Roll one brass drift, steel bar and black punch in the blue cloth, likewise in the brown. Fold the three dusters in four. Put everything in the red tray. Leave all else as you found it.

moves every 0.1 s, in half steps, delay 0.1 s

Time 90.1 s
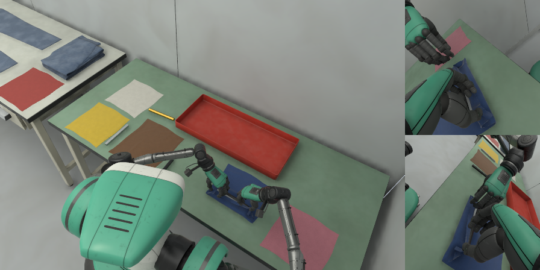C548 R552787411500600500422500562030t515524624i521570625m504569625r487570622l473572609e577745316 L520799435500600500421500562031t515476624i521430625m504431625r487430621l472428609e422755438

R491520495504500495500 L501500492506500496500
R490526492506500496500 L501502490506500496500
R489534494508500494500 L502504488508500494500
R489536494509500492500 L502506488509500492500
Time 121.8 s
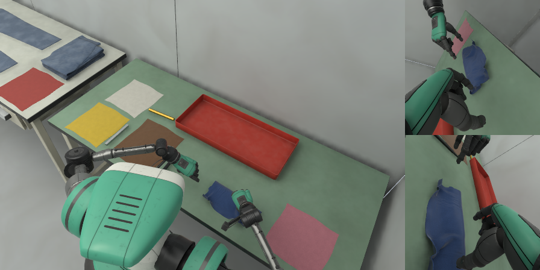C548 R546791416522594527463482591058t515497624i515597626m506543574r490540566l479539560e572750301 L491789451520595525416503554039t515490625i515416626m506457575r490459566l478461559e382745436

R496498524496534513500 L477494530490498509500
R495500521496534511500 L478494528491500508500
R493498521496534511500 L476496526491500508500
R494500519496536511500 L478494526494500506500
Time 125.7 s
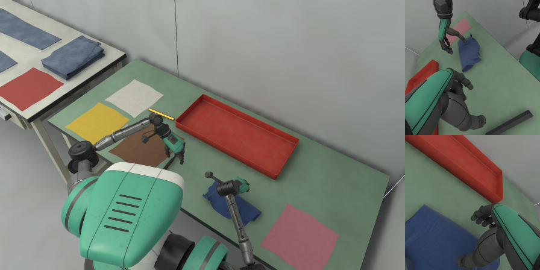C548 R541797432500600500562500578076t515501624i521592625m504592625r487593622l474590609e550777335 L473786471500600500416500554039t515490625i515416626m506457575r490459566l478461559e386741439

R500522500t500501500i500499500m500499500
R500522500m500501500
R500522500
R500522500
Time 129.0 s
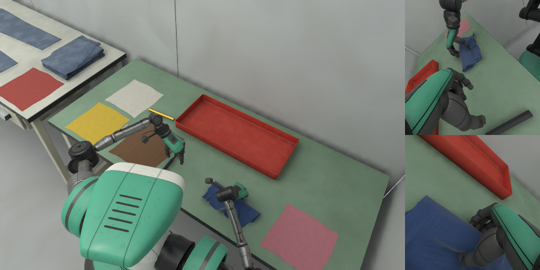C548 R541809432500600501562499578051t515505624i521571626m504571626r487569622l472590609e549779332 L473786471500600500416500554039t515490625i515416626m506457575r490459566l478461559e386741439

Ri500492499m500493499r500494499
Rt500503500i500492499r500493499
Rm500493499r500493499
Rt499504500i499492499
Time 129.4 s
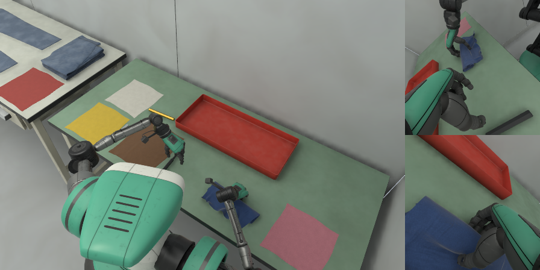C548 R541809432500600501562499578050t516502624i522567626m504567626r487564622l472590609e549779332 L473786471500600500416500554039t515490625i515416626m506457575r490459566l478461559e386741439

Rt499504500i499497499m500493499r500499499
Ri500496499m500498499r501498499
Rt500520500i500489497m501494498r501497499
Rt501536497i499481494m501490496r501496499l500499500
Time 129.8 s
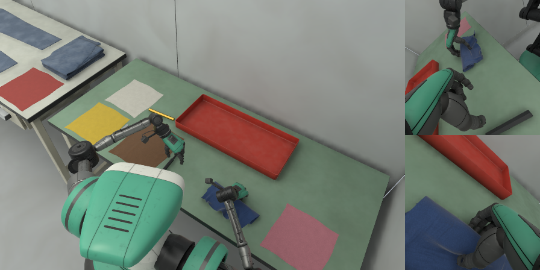C548 R541809432500600501562499578050t516500624i521566626m504565626r487563622l472590609e549779332 L473786471500600500416500554039t515490625i515416626m506457575r490459566l478461559e386741439

Rt502547492i499476491m501487495r500494498l500498501
hold
Rt502545491i499476491m500487495l501498501
Rl501499500
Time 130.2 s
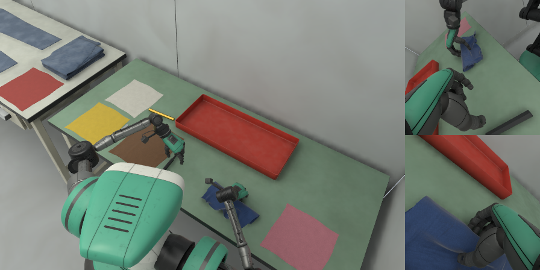C548 R541809432500600501562499578045t516504624i522564626m504564626r487562621l472589609e549779331 L473786471500600500416500554039t515490625i515416626m506457575r490459566l478461559e386741439

Rm500486495l501500500
Ri496477491
Rt502546490
Rt502547490i497476491m501485495r501496499
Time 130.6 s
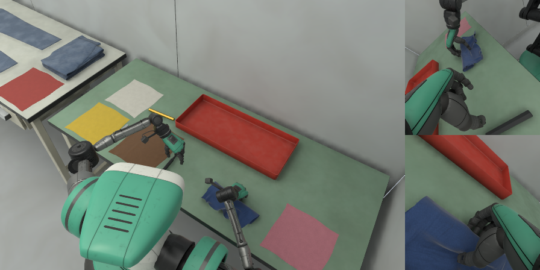C548 R541809432500600501562499578044t516504625i523563626m504563626r487561621l473587610e549779332 L473786471500600500416500554039t515490625i515416626m506457575r490459566l478461559e386741439

Rt502547489i500474490m501484494
Ri501473490m501483494
Rt502548489r500496499
Rt502548488
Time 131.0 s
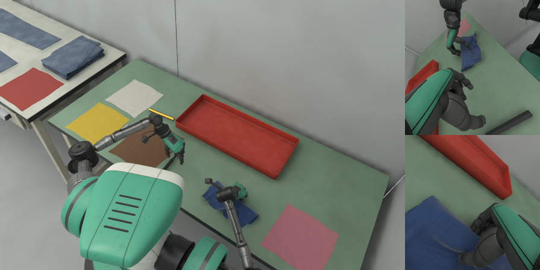C548 R541809432500600501562499579043t517505625i515563626m502563626r488560621l473588610e549779332 L473786471500600500416500554039t515490625i515416626m506457575r490459566l478461559e386741439

Rt502549488i504473490m503483493
Ri504472490m503482493r500496499
Rt501550488i501471489
Rm500482493
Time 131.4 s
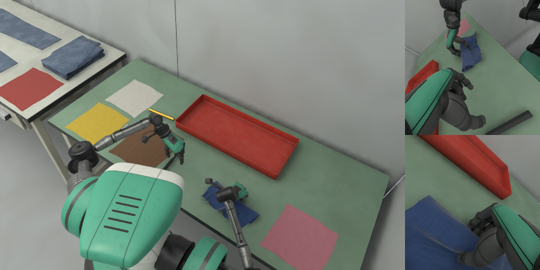C548 R541809432501600501562499578043t518503624i524561627m504562627r488560621l473588610e549779331 L473786471500600500416500554039t515490625i515416626m506457575r490459566l478461559e386741439

Rt501552487i496472488m500481492
Rt502552487i498471488
R499506497
R499504497
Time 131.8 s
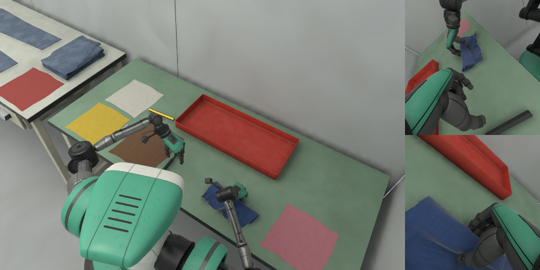C548 R541808432501600501562499578043t517503624i521561627m502562627r487559621l473588610e549779332 L472786471500600500416500554039t515490625i515416626m506457575r490459566l478461559e386741439

R499500497
R501496498m503481492
R501492498t502552487i498470488
R501490498t502549488i498472488
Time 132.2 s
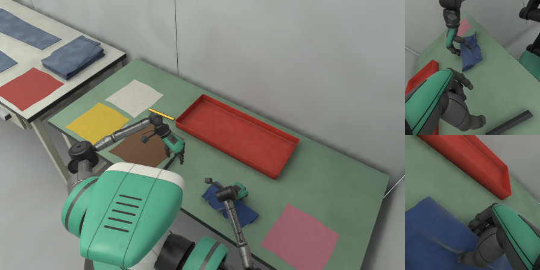C548 R541808432500600501562499578042t517504624i521561627m503561628r487558621l473588610e549779332 L473786471500600500416500554039t515490625i515416626m506457575r490459566l478461559e386741439

R500492500t502543491i498475490m500482493l500501500
R500492500t501537494i499478492m500483494
R502490501t501531496i499481494m500484494r500500501l500502499
R500490500t500525497i497484495m501486495r500501501
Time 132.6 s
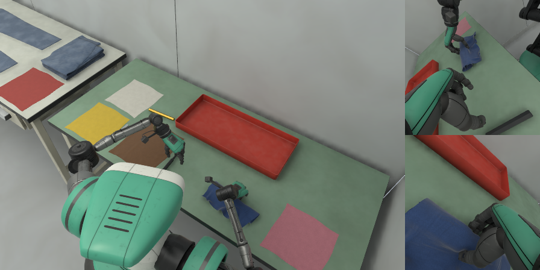C548 R541806432500600500562499578035t516508624i523557627m504560629r488556620l472588610e549779332 L473786471500600500416500554039t515490625i515416626m506457575r490459566l478461559e386741439

R500494500t500520498i497488496m500488495
Rt500517499i498489497
hold
Rm501492497
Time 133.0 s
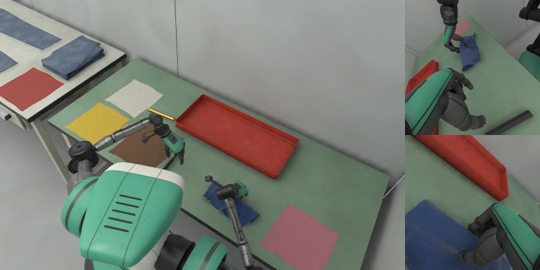C548 R541804432500600500562500578030t516509625i522553627m503555628r488557621l473587610e550778333 L473786471500600500416500554039t515490625i515416626m506457575r490459566l478461559e386741439

hold
hold
Rt500518498m501491496
Rt500515498i500499499m501492497
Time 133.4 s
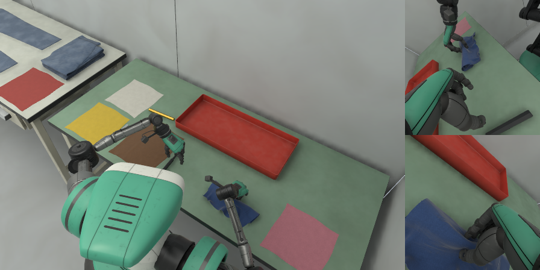C548 R541804432500600501562499578018t516515625i521544623m504553627r488557621l473587610e550778333 L473786471500600500416500554039t515490625i515416626m506457575r490459566l478461559e386741439

Rt500509498i500498499m500495498
Rt500508498
Rt500508498i500499499
Rt500509498i499498499m500498499r500499500
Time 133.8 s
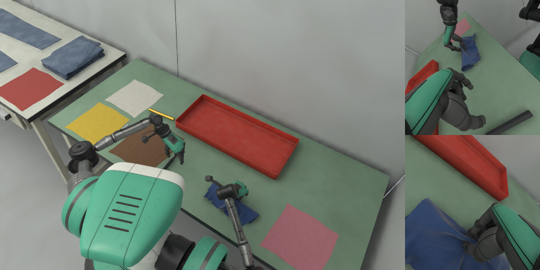C548 R541804432500600500562500578001t516528623i521542622m504545624r488557621l473587610e550778333 L473786471500600500416500554039t515490625i515416626m506457575r490459566l478461559e386741439

Rt500510498i499497499
Rt501512497
Rt501513497i500495498m501498499r500499500
Rt501513497
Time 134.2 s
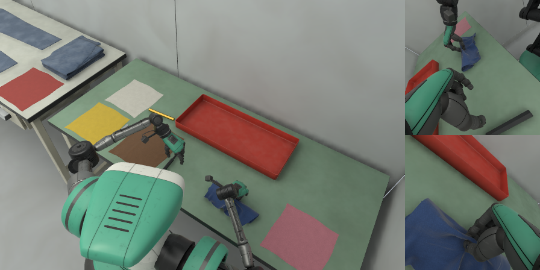C548 R541804432500600500562500578000t516530623i520544623m504544624r488556621l473587610e550778333 L473786471500600500416500554039t515490625i515416626m506457575r490459566l478461559e386741439

Rl500502499
R499500497t500504499i500505502m499509502r500506501
R496498494t499490501i502525504m499525503r499518501l500498500
R496498494t499482501i502535502m500536503r499523501l500498499
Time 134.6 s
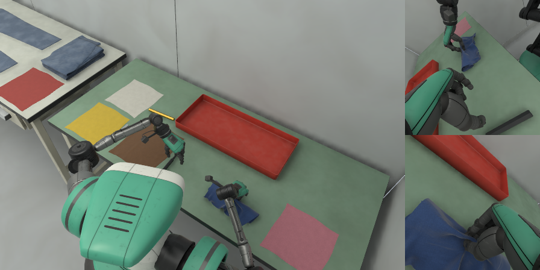C548 R541804432500600500562500578000t516531623i521545624m504546624r488557621l473585610e550778333 L473786471500600500416500554039t515490625i515416626m506457575r490459566l478461559e386741439

R496500494t499481501i500528500m500524500r500516500l499501499
R496500494t500489500i498516498m500513498
R496500492r500505499
R496498492
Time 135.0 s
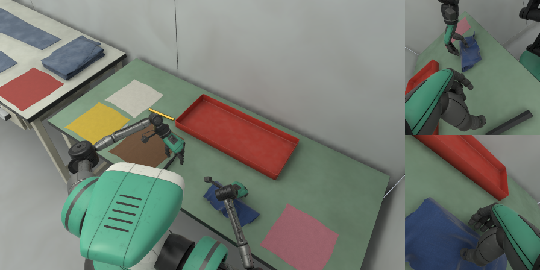C548 R540804431500600500562500578051t515513624i522579626m504579626r488579622l472584610e549779332 L473786471500600500416500554039t515490625i515416626m506457575r490459566l478461559e386741439

R496500494
R497498497
hold
hold
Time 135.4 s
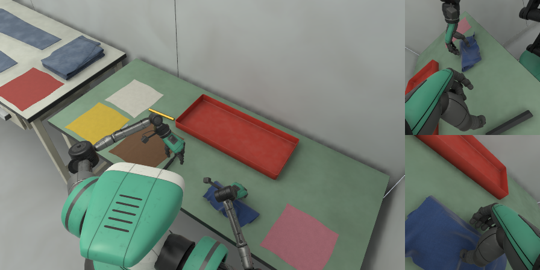C548 R539804430500600500562500578055t515512624i521582625m504581625r487582621l472585610e549779331 L473786471500600500416500554039t515490625i515416626m506457575r490459566l478461559e386741439

R500500500
Lt500501500i500498500m500500501
Lt500506500i501493500m499499513r500501505l501500502
Lt500514500i504486500m498484535r499497529l502504514
Lt500518499i505485500m498453546r496470552l499488540
Lt500515498i505487498m499442533r496444547l493454545
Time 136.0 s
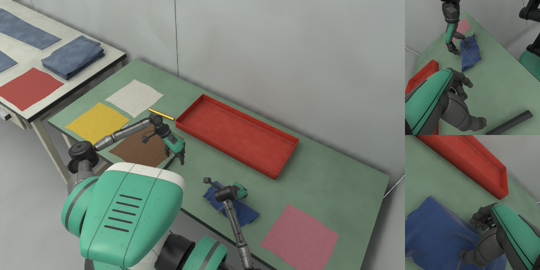C548 R539804429500600500562500578055t515512624i521582625m504581625r487582621l472585610e549779331 L473786471500600500416500554051t515497625i517408626m505454592r490461577l480463564e386741439

Lm500463513r497439522l492434524
Lm500481500r501468503l493449501
Lm500491500r502485498l500480494
Rl500499500 Li500501501m500498500r501497499l501496498
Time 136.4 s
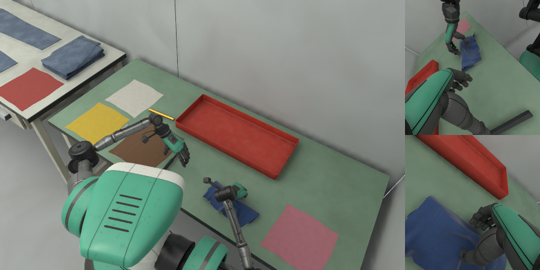C548 R539804430500600500562500578055t515512624i521582625m504581625r487582621l472585610e549779331 L473786471500600500416500554096t515512623i521395624m504400625r486399623l471402606e386741439

R500496500t500495500i500505500m500506500r500505500l500505499 L505498497500498500500t500495501i500510501m500510500r500505499l501505502
R500494500t500491500i500510500m500510500r500509500l500509498 L510500495500494500500t500489501i500509501r500511500
R500490500r500508500 L520500490500488500500t500490501i500506500m500505500r500510500l500502501
R501486498 L530502487500482500500i500505500m500504500r500505500l500503502
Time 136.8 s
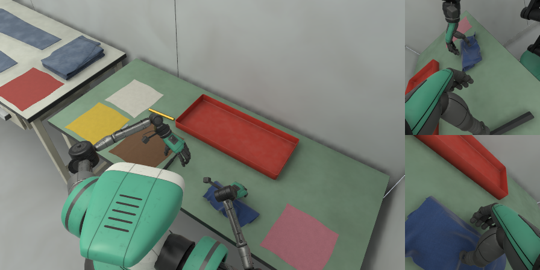C548 R539804430500600500562500578065t515507624i521587625m504587625r487587622l472590609e549779331 L474786471500600500415500552088t515506624i521403625m504404625r487403622l473404606e387741439

R501480496 L540502482500476500500t500498500i500502500m500501500r500502500
R504480495 L545504479500472500500t500490501i500506501m500503500e506498502
R504480493498498499500 L548506476500470500500t500497500i500502500
R506482494 L549506479500470500500t500493500i500504500m500502500
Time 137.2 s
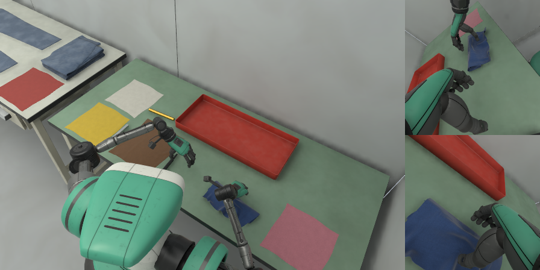C548 R539800429500600500562500578074t515503624i521591625m504591625r487591622l472593608e550778332 L481787468500600500408500538076t515498625i521408626m504407625r488408622l473408608e387742440

R506484494500498500500 L548508476498470499500t501485500i499509500m500505500
R507486492 L548506478500470500500t500503500i500499500m499500500
R508490490 L548508478500470500500m500499500
R510494491 L548508478501470498500
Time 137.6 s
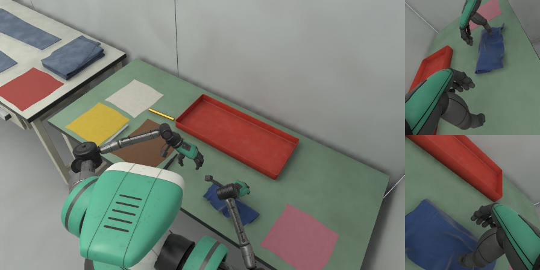C548 R541797428500600500561500579074t515503624i521591625m504591625r487592622l472593608e551777331 L491788463500600500402500518060t515488625i521414626m504411625r488408622l473408608e390743440

R512496489500498500500 L546510477500468500500m500499500
R515498488500496500500 L544512477500464500500i500499500
R520498484500494500500 L544512477500462500500
R526500479 L543514479500462500500
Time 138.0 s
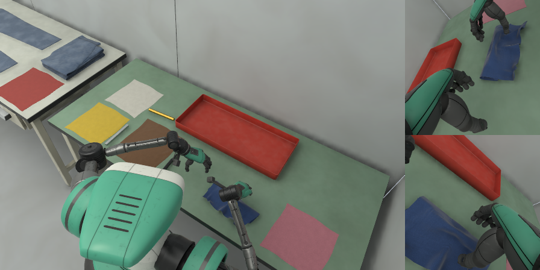C548 R543796426500600500560500580074t515503624i521591625m504591625r487592622l472593608e553777329 L500791459500600500400500495074t515498625i521409626m504409625r488408622l473408608e395745441

R531500477500496500500 L544514477500462500500
R537502472500496500500 L543516479500460500500e539514503
R540502469500494500500 L543516479500460500500
R545506467500494500500e525476451 L542516481500460500500
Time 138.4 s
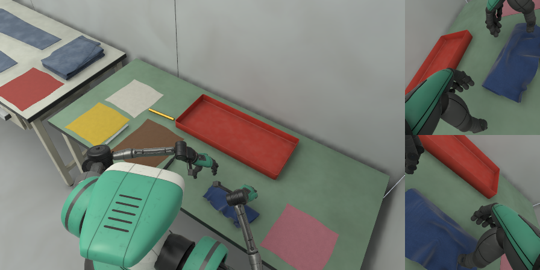C548 R549796421500600500558500582074t515503624i521591625m504591625r487592621l472593608e556775322 L509794454500600500405500468074t515498625i521409626m504409625r488408622l473408608e402748441

R544506469500496500500 L539516479500464500500
R541506472500496500500 L534516482500468500500
R532506475 L525514487500474500500
R525504481500498500500 L518510491500480500500
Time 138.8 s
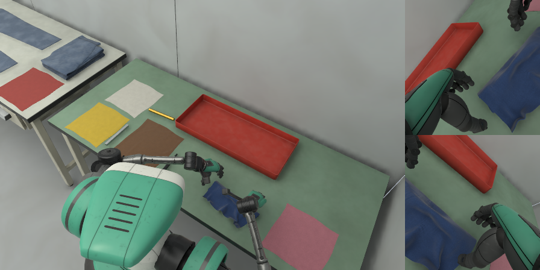C548 R558798415500600500555500584074t515503624i521591625m504591625r487592621l472593608e560770312 L517797450500600500416500445074t515498625i521409626m504409625r488408622l473408608e411752440

R514502490 L511506493500488500500
hold
hold
R500500500
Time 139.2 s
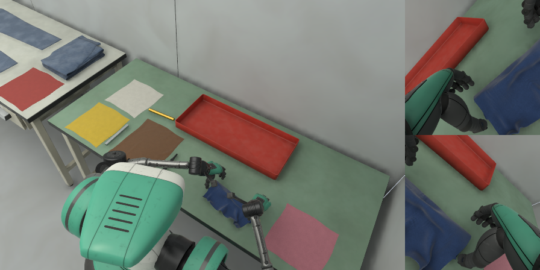C548 R561798412500600500554500584074t515503624i521591625m504591625r487592621l472593608e561768308 L520799449500600500422500437074t515498625i521409626m504409625r488408622l473408608e415754439

Ri500499500l500499500 Lt500502500i500498500m500498500r500499500l499497499
R499500497t500497500i500503500m500503500r500503500l500502499 L500500500r500498500
R497502497500502500500 L500504500500498500500
R495506496500506500500l500501500 L503510499500496500500
R492510497500508500500 L505514497500494500500
